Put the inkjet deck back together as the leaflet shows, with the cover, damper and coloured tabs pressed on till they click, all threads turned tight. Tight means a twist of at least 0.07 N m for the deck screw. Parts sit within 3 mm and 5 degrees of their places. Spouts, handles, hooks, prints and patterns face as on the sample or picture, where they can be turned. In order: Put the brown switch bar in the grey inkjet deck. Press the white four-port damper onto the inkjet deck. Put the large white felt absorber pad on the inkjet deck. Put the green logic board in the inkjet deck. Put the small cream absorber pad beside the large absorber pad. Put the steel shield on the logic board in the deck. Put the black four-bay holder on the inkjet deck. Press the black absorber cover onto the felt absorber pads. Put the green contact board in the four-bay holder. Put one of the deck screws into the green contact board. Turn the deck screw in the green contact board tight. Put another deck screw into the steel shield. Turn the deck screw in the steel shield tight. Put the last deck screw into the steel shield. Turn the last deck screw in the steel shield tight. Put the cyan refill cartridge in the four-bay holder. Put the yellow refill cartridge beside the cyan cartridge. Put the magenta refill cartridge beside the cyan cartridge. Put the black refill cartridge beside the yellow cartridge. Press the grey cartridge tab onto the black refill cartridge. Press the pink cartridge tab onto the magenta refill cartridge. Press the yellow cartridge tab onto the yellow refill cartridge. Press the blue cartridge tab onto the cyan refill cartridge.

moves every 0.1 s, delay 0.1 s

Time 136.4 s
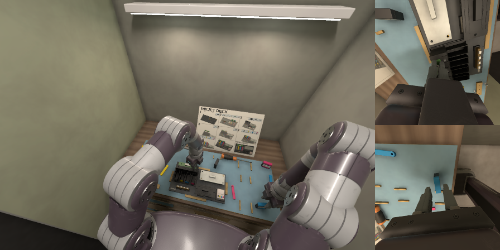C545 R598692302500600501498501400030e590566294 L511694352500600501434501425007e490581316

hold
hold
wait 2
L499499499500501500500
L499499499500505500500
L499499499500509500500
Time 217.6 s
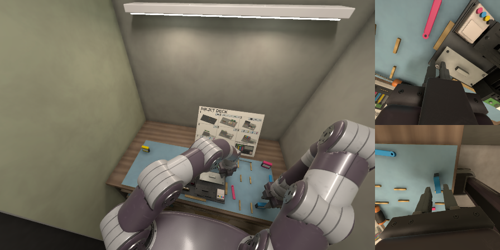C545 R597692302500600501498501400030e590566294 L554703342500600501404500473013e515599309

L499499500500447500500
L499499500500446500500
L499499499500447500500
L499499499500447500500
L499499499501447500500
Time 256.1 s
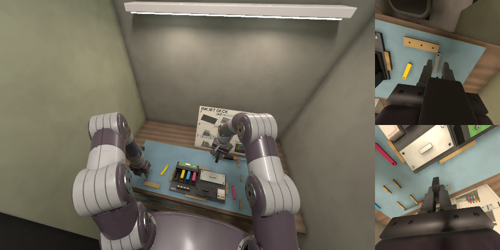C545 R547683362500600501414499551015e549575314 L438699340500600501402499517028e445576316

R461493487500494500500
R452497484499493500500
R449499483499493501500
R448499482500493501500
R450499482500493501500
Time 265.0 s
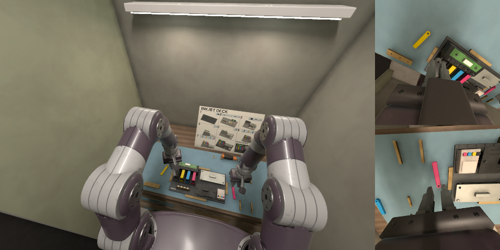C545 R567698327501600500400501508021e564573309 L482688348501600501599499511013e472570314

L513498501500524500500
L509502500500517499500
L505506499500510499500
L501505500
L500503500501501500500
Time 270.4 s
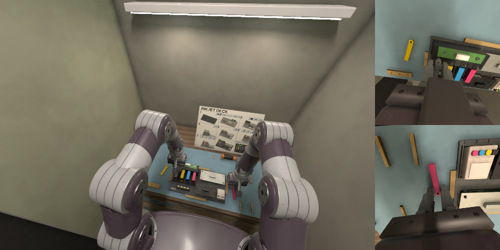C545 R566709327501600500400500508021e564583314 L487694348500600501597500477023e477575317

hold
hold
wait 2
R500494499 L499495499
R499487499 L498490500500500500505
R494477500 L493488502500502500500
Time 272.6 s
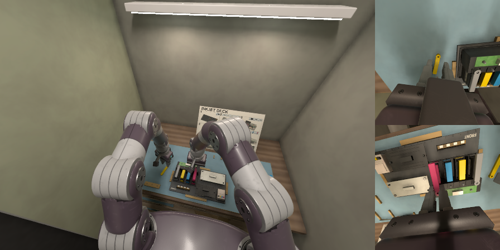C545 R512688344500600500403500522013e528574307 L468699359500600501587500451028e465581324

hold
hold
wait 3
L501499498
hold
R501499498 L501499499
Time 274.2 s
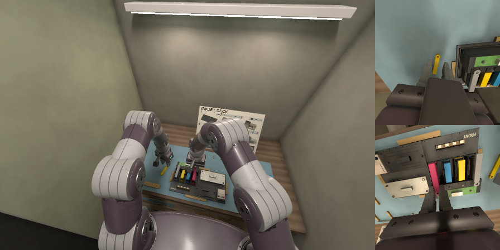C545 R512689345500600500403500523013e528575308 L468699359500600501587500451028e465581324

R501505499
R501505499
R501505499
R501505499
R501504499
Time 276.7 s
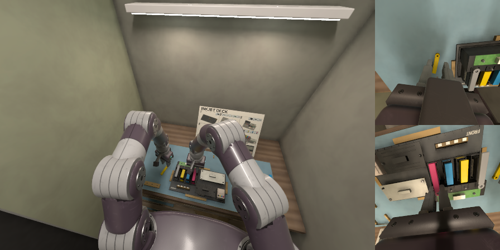C545 R512694346500600501403500523013e527579311 L468699360500600501587501451028e465581326

R501517499500501500500
hold
hold
R501516499
hold
R501517499
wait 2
R501509499 L500505502
R501503499499500500510 L500511502
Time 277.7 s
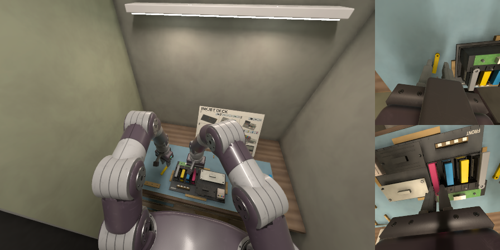C545 R512694346500600501403499524013e527579312 L468699360500600501587501451028e465581326

R501501499 L500518502
L500521501
L499518499
L500512499
L500506498
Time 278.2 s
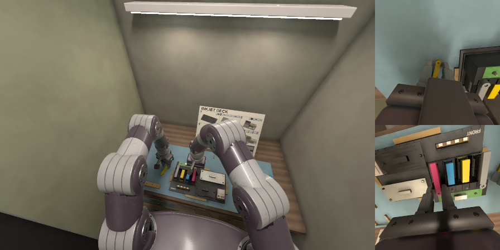C545 R512694345500600500403500523023e527578310 L468708360500600500587500451028e465588328

hold
L501499499
L501499500500500500472
hold
hold
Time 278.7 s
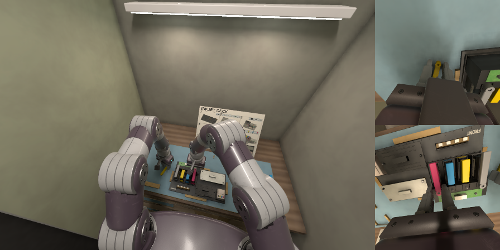C545 R512694345500600500403500524023e527578310 L468709360500600500587500451016e465589328

hold
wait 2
R500495499 L500494499
R502489498500500500505 L501486499
R509483497 L503473498
R520482496 L506464496500499500500
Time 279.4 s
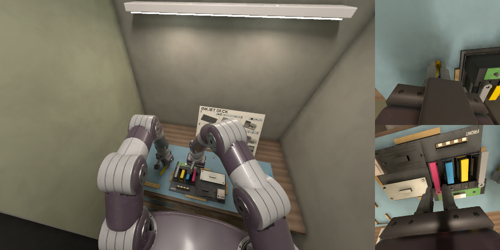C545 R512692345500600500403500524028e528576308 L468707359500600501587500451013e465587327

R534490494500501500500 L517460492500495500500
R547500493 L528463488500492500500
R553506492500501500500 L539474485499489500500
R555506492501502500500 L546486483499487500500
R556506492 L544494482499487500500
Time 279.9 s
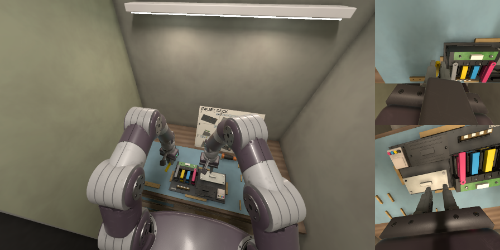C545 R532688343499600500403499525028e540571308 L479689355500600501592501461013e471573318

R555506492500501499500 L537498484500489499500
R555506491500501499500 L526502489500493499500
R555506491500502499500 L515506493500496499500
R556506492 L506506497
R556507492500501499500 L502504499
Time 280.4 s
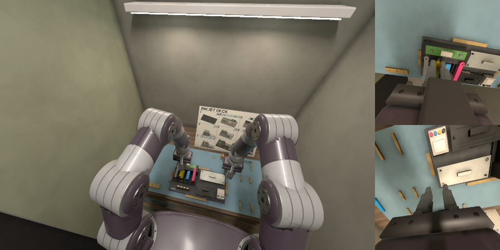C545 R561692339499600501404499528028e559571309 L495689349500600501597500477013e481572314

R555507492500501499500 L500501499
R555506492500502499500
R555505491
R555506492500501498500
R555506492500501498500
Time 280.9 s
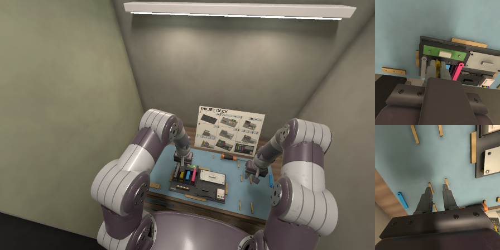C545 R591695334499600501405499530028e579575306 L496690349500600501597500477013e481573314

R555506492500502499500
R550505493
R544505494500501499500
R531503495
R519501497
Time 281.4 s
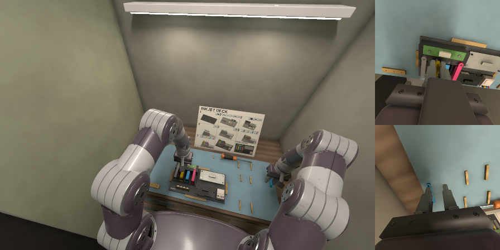C545 R619699331499600501405499532028e596582301 L496690349500600501597500477013e481573314

R508500498
hold
hold
R499499500
hold
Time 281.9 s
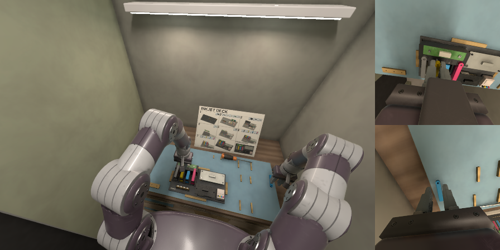C545 R624699330500600500405500532028e599584300 L496690349500600501597500477013e481573314

hold
R498499500 L498500499
R497498500 L497500499
hold
hold
hold
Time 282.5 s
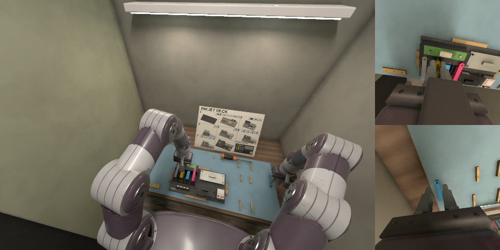C545 R624699330500600500405500532028e598584300 L495690349500600501597500477013e481573315

hold
hold
R499499499 L499499500
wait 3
L499500499
L499502499500499500500
L498504499
L498505499
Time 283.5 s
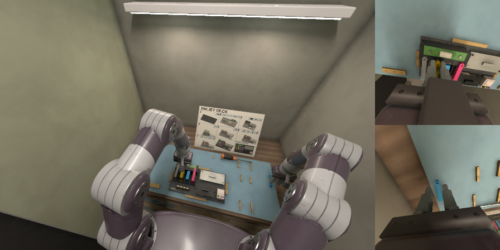C545 R624699330500600500405500532028e598584300 L495690349500600501597500478013e481573315

L499505499
L499504499
L499504499
L499504499
L499503499
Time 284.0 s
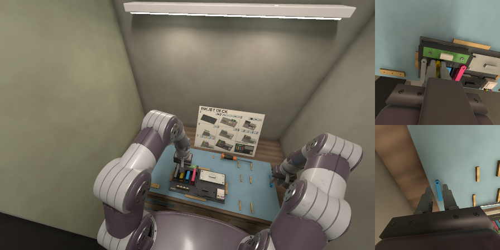C545 R624699330500600500405500532028e598584300 L495693349500600501598500478013e481575316

hold
L499499499
hold
hold
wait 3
L499501499
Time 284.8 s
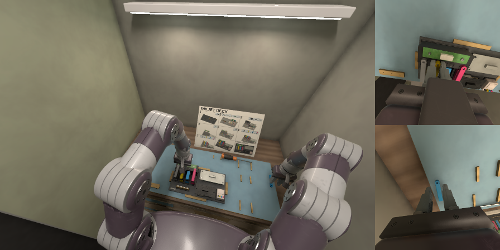C545 R624699330500600500405500532028e598584300 L495694349500600501598500478013e482576316

L499504499
L499506499
L499509499
L499512499
L498514499
L498515499
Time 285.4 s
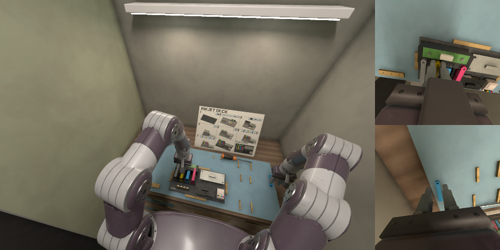C545 R624699331500600501405500532028e598584302 L495694350500600502598500478013e482576318

hold
hold
R499504502 L499507499
R499509503 L499502499499500500510
R500515503 L499501499
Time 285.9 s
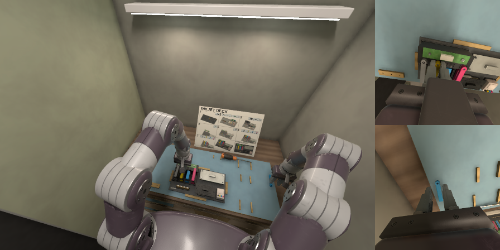C545 R624700331500600501405500532028e599585302 L495694350500600501598500478013e482576318

R500519502
R499516500
R499510499
R499505498
hold
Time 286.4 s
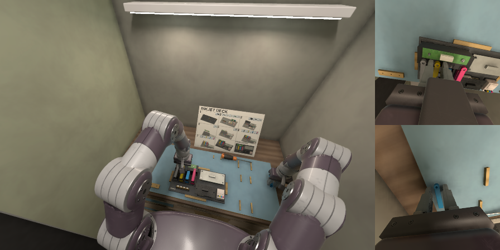C545 R624709331500600500405500532028e600592303 L495694349500600500598500478023e481576317

R499499500
R499499500500500499472
L499499499
hold
hold
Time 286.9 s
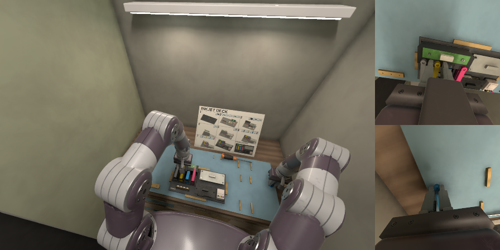C545 R624709331501600500405501532013e600592303 L495694349500600501598500478023e482576317

hold
hold
R499493499 L499493500
R498486499500499500500 L497486499500500500537
R495477500500497500500 L492477498
R490472500500494500500 L484472497
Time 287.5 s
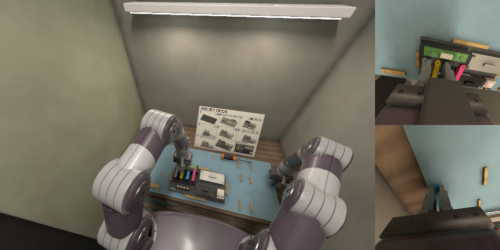C545 R623705331501600500405501531013e599590302 L494690348500600500598500478047e481574315

R482476501500487500500 L469477495
R473485503500480501500 L455486494
R466492504499474501500 L447493493
R461495505499471500500 L445495493
R459495504500469500500 L449496493
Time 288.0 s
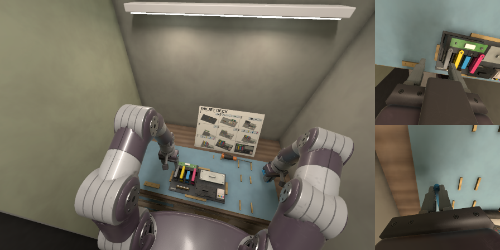C545 R611697333501600500400501497013e592580303 L474681346501600501598499478060e469565310

R458495504501468501500 L455497493
R458496504500469501500 L468497494
R459496504500469501500 L480498496
R460495505500468501500 L490499498
R460496505500469501500
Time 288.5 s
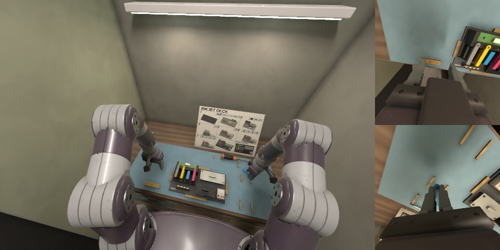C545 R589694336501600501419501442013e578575306 L457680344500600501598500478060e459563308

R459496504500469501500
R459496504500469501500
R459495505500469501500
R459495505500468501500
R459496505500468501500
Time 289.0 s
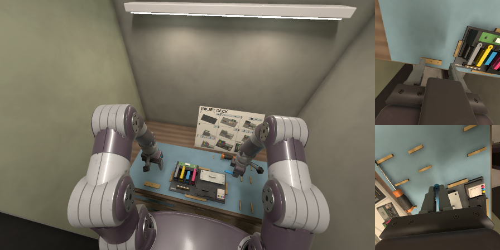C545 R567692339501600500465500406013e563573308 L457680344500600500598500478060e458563308

R460496505500469501500
R460495505501469501500
R459495505501469501500
R459496505500469501500
R460496505500469501500
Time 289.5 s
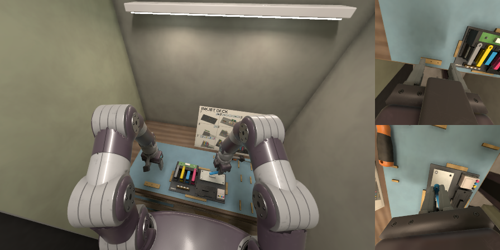C545 R544690342500600501524500403013e549572308 L457680344500600500598500478060e458563308

R460495505500469501500
R460496504500469501500
R459496505500468501500
R459495505500469501500
R460495505500469501500
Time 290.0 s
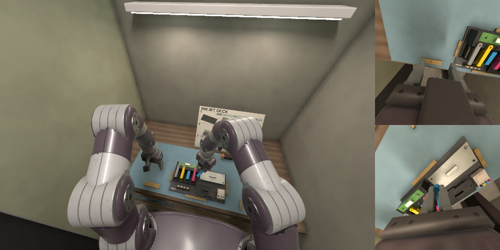C545 R522688345500600500574500433013e535573307 L457680344500600500598500478060e459563308

R462496504500470501500
R468498504500475501500
R475499503500481501500
R484503501501487501500
R491506500501493501500
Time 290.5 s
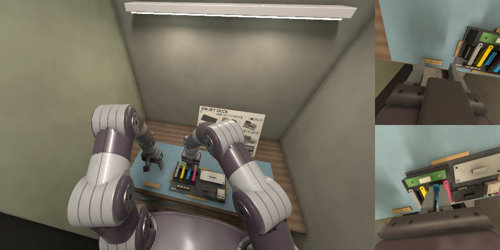C545 R505687347500600500596500473013e525576307 L457680344500600500598500478060e459563308

R497505499500497500500
R500502500
hold
R501500499
hold
hold
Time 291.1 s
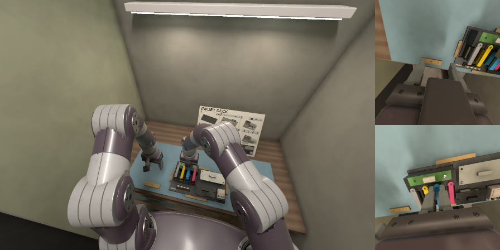C545 R503690347500600500597500477013e523578307 L457680344500600500598500478060e459563308

hold
hold
R502499498 L502499499
R503499498 L503499498
hold
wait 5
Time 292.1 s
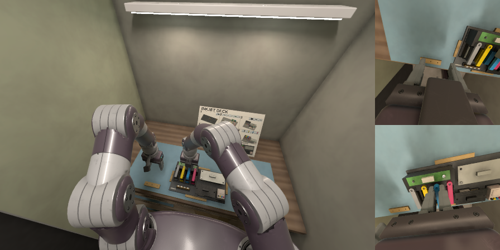C545 R504690347500600500597500477013e523578307 L457680344500600500598500478060e459563308

R500500498
R499501497
R499503497
R500504497
R501504498
R501505499
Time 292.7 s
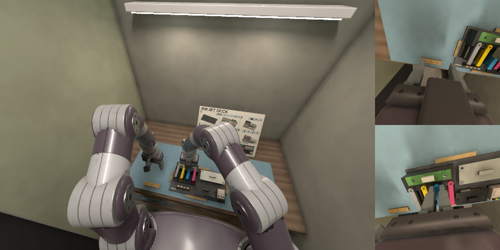C545 R503691346500600500597500477013e523579307 L458680344500600500598500478060e459563308

R501505499
R500505499
R500503499
R501499499
hold
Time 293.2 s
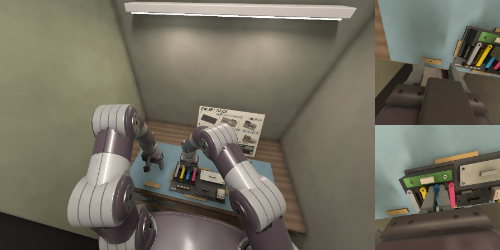C545 R503693346500600500597500477013e522581309 L457680344500600500598500478060e459563308

hold
hold
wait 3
R500501499
R500504499
R501507499
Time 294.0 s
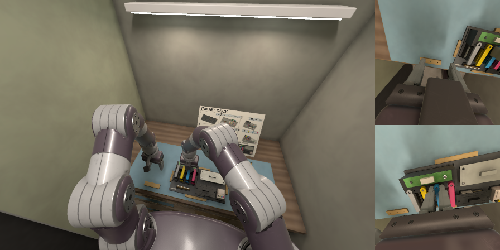C545 R503693346500600500597500477013e522581308 L457680344500600500598500478060e459563308

R501510499
R501512499
R501515499
hold
R501515499
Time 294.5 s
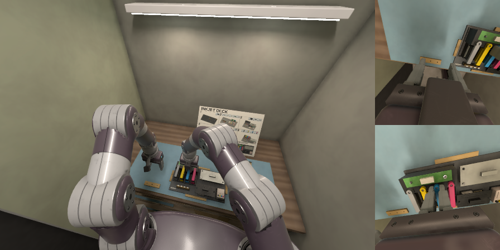C545 R503694348500600501597500477013e522581310 L457680344500600501598500478060e459563310

hold
hold
R501508499
R501503499499500500510
R501501499
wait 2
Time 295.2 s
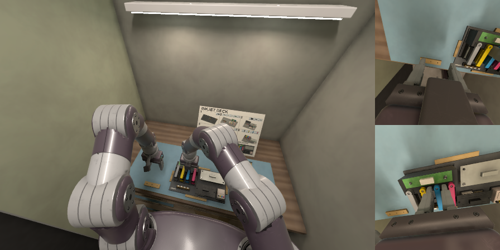C545 R503694346500600500597500477023e522581308 L458680344500600500598500478060e459563308

R501498498
R500494498
R501488499500500500537
R504479498500502500500
R508473497500505500500
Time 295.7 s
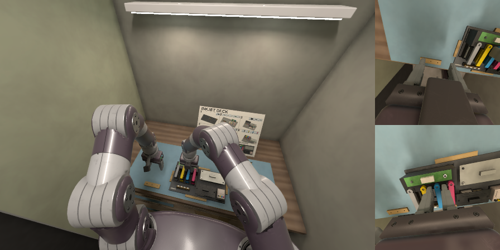C545 R503692346500600500597500477025e523579308 L457680344500600500598500478060e459563308

R517477494500511500500
R526487491500517500500
R534494488500523500500
R540497486500527500500
R543498485500529500500
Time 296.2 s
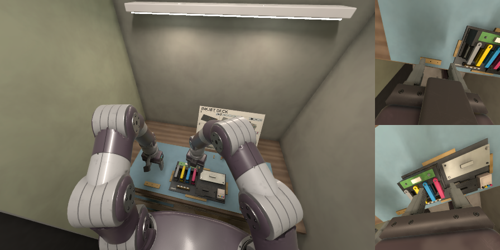C545 R514683343500600501589501454060e530570303 L458680344500600500598500478060e459563308

R545498484500530500500
R545498484499530499500
R546498484499531499500
R545499485500530499500
R545499485500530499500
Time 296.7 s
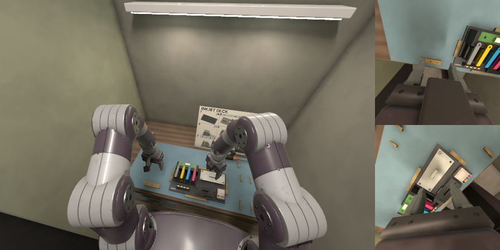C545 R538682335499600501550501414060e544564301 L457680344500600500598500478060e459563308

R545498484500531499500
R545498484500530500500
R546499484500531500500
R545499485499530499500
R543498485499529499500
